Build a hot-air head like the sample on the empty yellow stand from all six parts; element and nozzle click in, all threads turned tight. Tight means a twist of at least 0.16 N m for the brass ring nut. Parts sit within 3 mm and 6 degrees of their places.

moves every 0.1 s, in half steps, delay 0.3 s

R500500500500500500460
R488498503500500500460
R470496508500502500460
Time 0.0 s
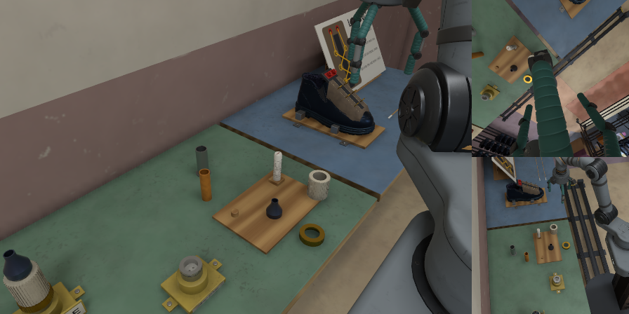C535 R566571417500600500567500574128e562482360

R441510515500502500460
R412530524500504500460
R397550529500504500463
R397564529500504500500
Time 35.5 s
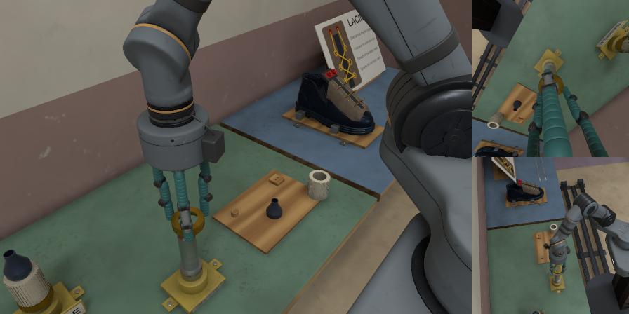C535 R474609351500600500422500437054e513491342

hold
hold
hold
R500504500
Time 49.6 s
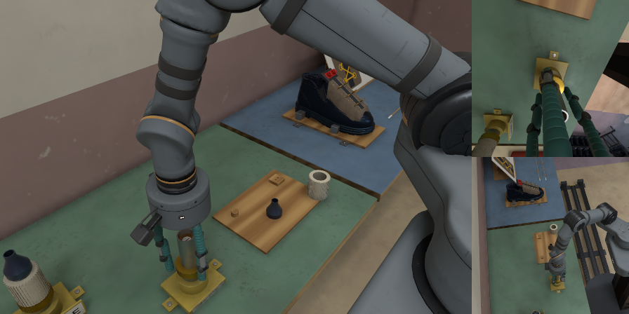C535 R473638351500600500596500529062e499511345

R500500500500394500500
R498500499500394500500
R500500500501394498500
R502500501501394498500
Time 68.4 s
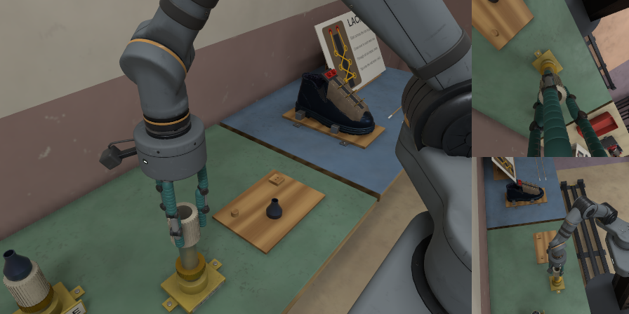C535 R473613351500600500580500440049e513495343

R500548500
R500554500
R500554500
R500550500
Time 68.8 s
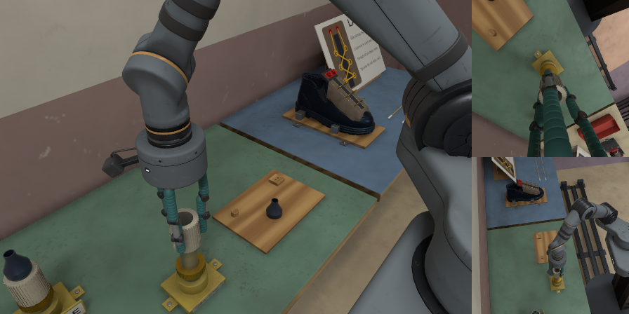C535 R473618351500600500580500440049e511497343

R500536500
R500522500
R500510500
hold
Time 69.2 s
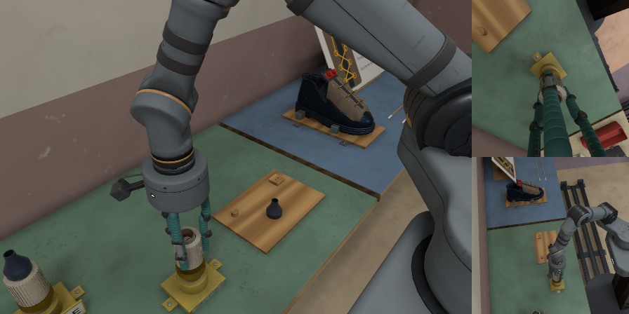C535 R474630351500600500580500440049e505505344

hold
R501502498500502500513
R501502498500504500500
R500500500
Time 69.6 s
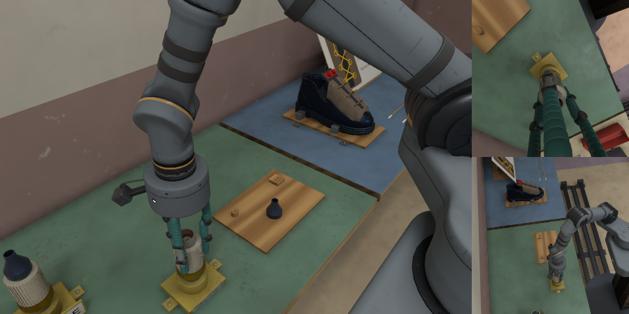C535 R473631351500600500580500440049e504507345

hold
hold
hold
R500478500
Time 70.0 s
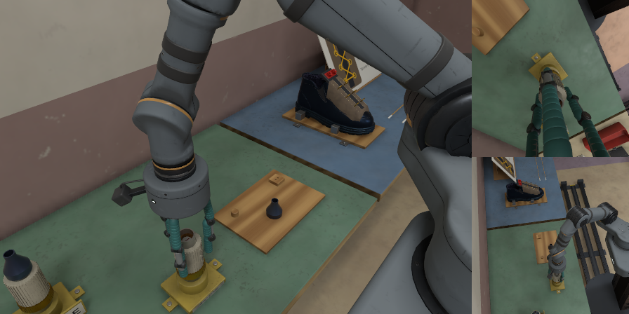C535 R473631351500600500579500439062e503507345

R500454500
R503426499500498500500
R504412502500496500500
R517430516
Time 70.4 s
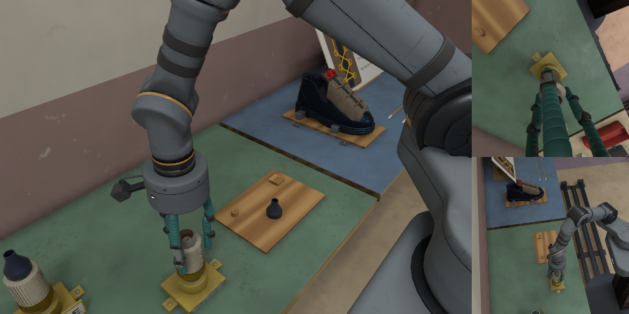C535 R473628351500600500579501439062e504505344

R535462535499498497500
R557490563499496497500
R575506582500494500500e553500543
R583518588500496500500e555508549
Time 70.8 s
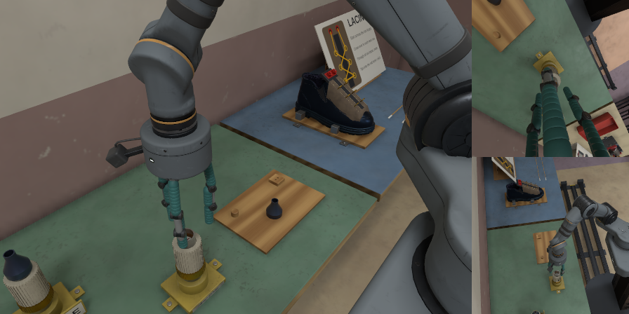C535 R476612354499600500580501440062e514495343

R585524589500496500500
R582528587500496500500
R581534584501496498500
R577542583501496498500
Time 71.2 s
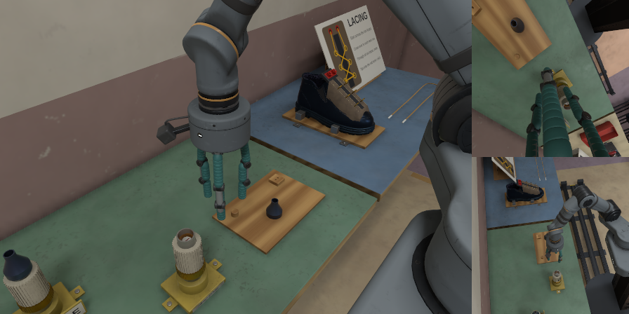C535 R492614371499600500582500443062e525494352

R574550579503496499500
R563558565503496499500
R548560550
R526548529502498501500
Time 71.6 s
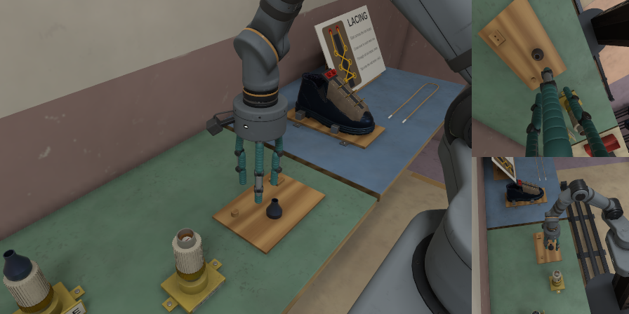C535 R510623389500600499584500446062e533499365

R510532513
R501518503
R498510499
hold
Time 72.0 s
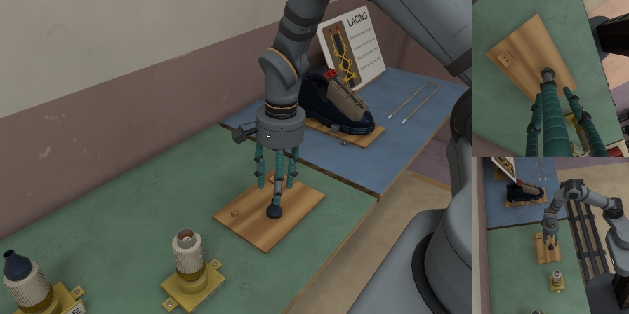C535 R519634399500600499585500448062e537508376

hold
hold
R498518499501500498489
R498538499
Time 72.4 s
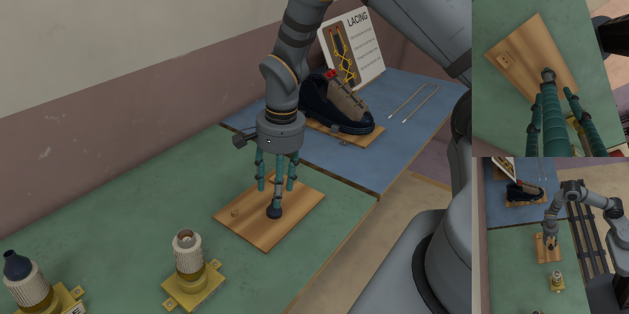C535 R519636399500600500585500448062e537510377

R497554501e487548514
R499560502
R502546501
R500526500
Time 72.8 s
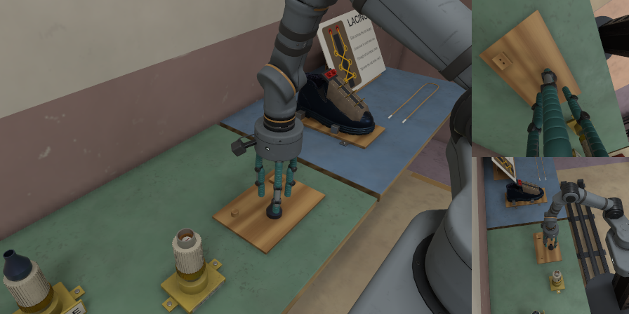C535 R519642398501600500585500448054e535513378

R498510499
hold
hold
hold
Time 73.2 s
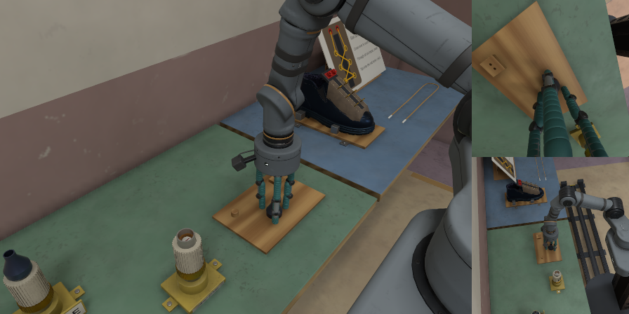C535 R519651399501600500585500448051e532522381

R500500500500500500479
hold
hold
hold
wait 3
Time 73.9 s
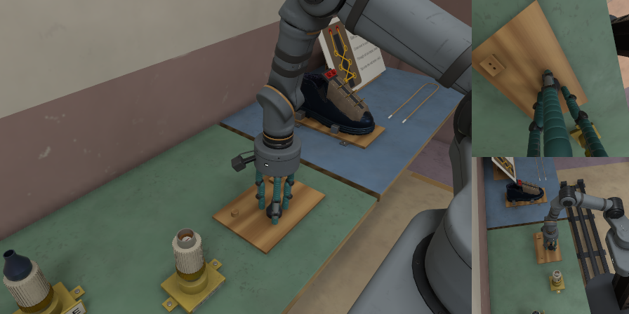C535 R518650399500600500585500448051e532522381

hold
hold
hold
hold
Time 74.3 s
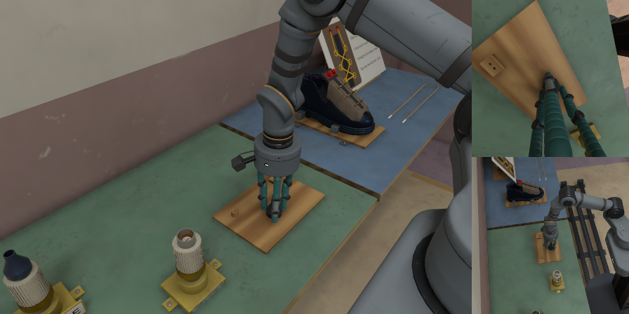C535 R518650398500600500585500448039e532522381

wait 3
R500478500
R501452498
R493418490
R485394480498498499500
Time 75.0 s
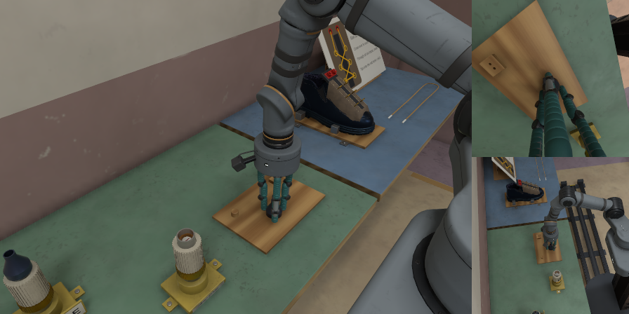C535 R518650399500600500585500448038e532522381

R468392464498496499500
R453400448498494499500
R440416434
R431430423498496499500
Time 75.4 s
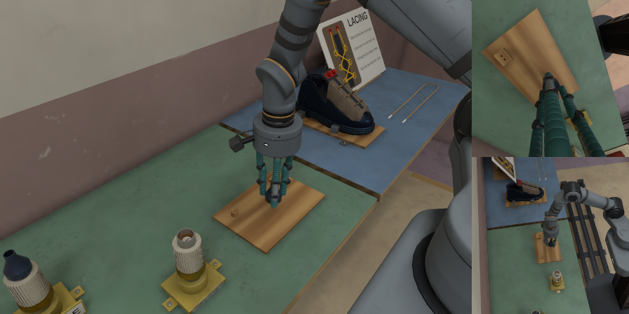C535 R517634397500600501586501448038e536508374

R424444416498496499500e473468438
R419456411498496499500e467478441
R418468409498496499500e457486448
R418476409498496499500e453494453
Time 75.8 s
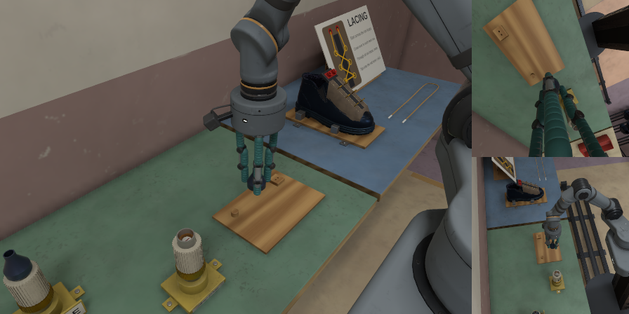C535 R505615383500600501587501451038e534494360

R424488416498496499500e453500459
R434496427e458508466
R457506450e466508478
R478512475499498502500e478508490
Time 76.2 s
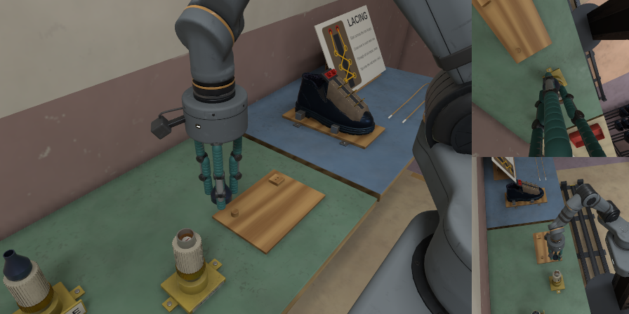C535 R487607364500600501589500454038e525490348

R493512492
R498508499
R500504500
R500502500
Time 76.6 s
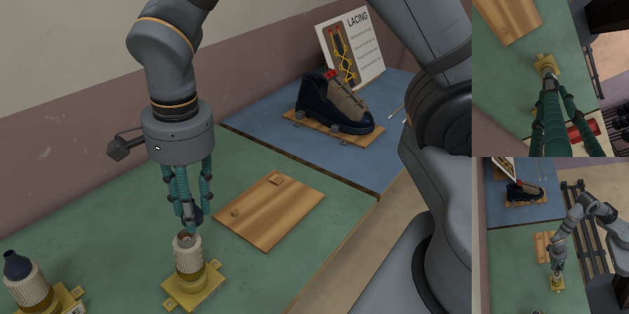C535 R477608352501600501589499455038e517492343

hold
hold
R494506499
R488514497
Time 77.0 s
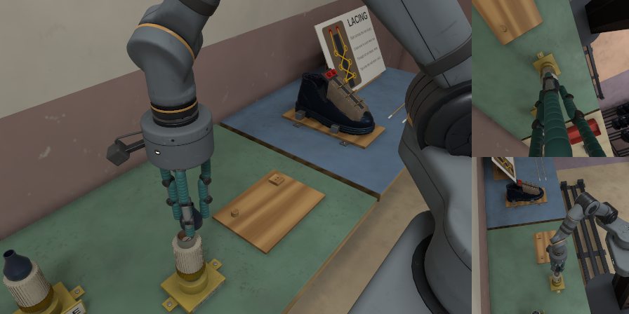C535 R476609352500600500589500455038e517493343

R485518495
R485520493
R493518497502500501500
R498514499
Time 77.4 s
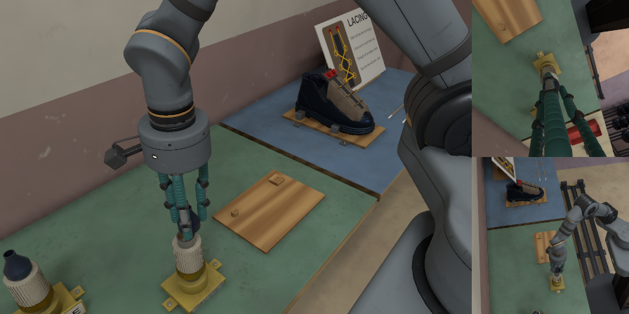C535 R474612352501600500589500455038e514495343

R500514500
R500516500
R500512500
hold
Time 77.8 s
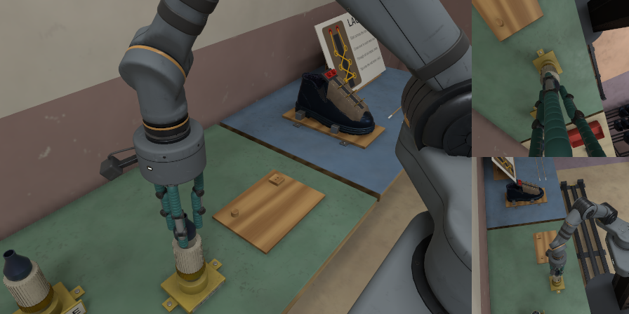C535 R473615351500600501589500455038e511497343

hold
R500508500
R500512500
R500514500
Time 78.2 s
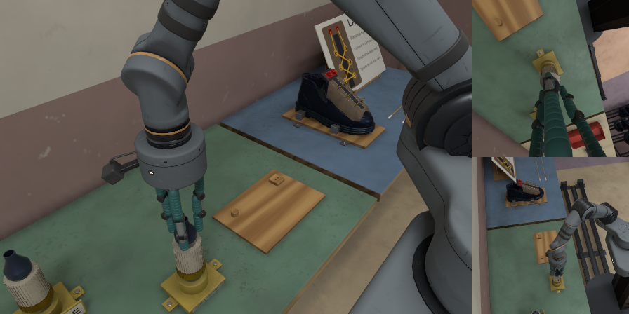C535 R473616351500600501589500455038e511497343

R500516500
R500520500
R500522500
R500516500
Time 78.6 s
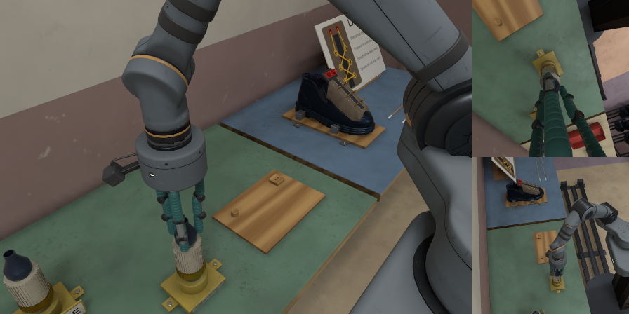C535 R473617351500600501589501455038e510498343

hold
hold
R500508500
R500502500
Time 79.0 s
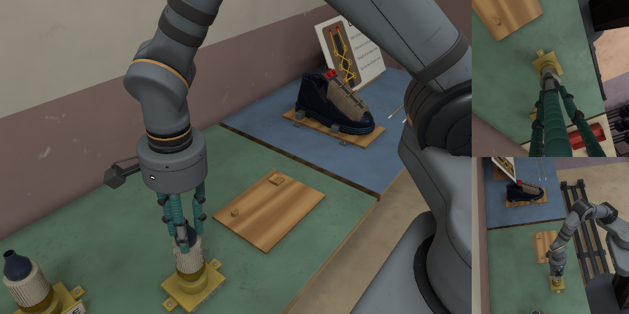C535 R473618351500600501589501455038e509498343

R500500500
R500498500
hold
hold
R500496500
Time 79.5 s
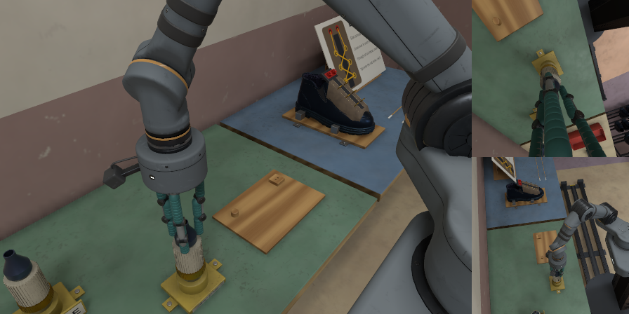C535 R473618351500600501589500455038e510498343

hold
hold
R500498500500502500513
R500500500500504500500
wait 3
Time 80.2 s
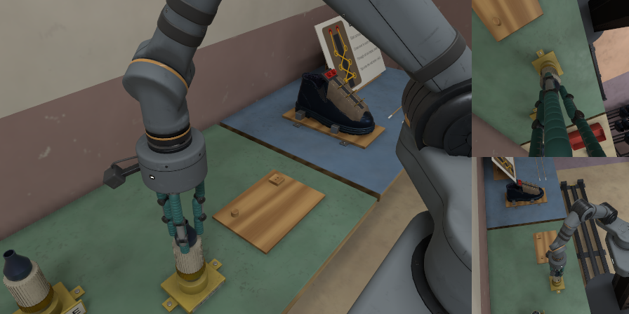C535 R473618351500600501589500455040e510498343

R500482500500500500529
R500458500
R502432501
R503416499
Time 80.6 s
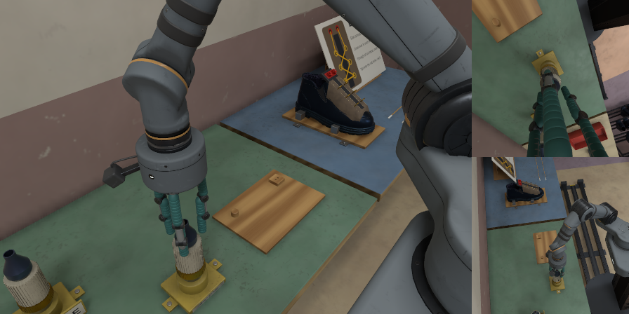C535 R473618351500600501589500454052e510498343

R500430500
R500454500
R500474500
R498486499
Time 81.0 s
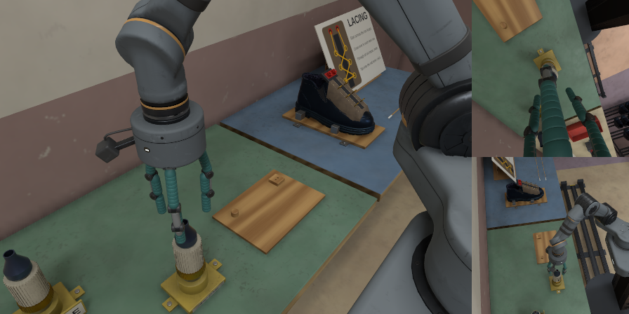C535 R473604351499600501589501454079e517491341

hold
hold
hold
hold
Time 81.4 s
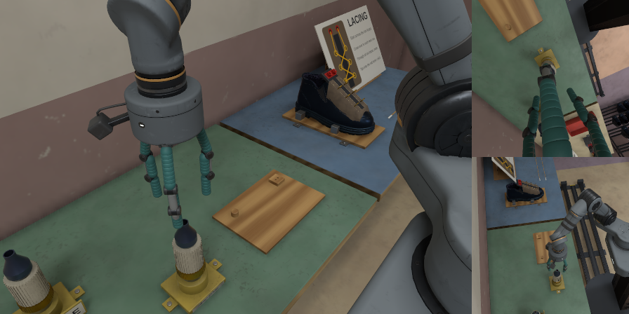C535 R473597351500600501589501454081e520488341

hold
hold
hold
hold
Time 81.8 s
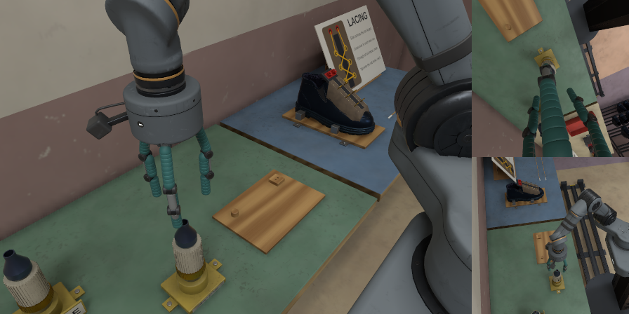C535 R473597351500600501589500454081e520488341

hold
hold
hold
hold
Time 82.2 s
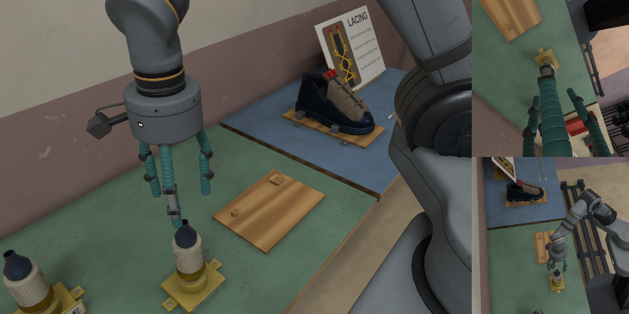C535 R473597351500600501589500454081e520488341

done
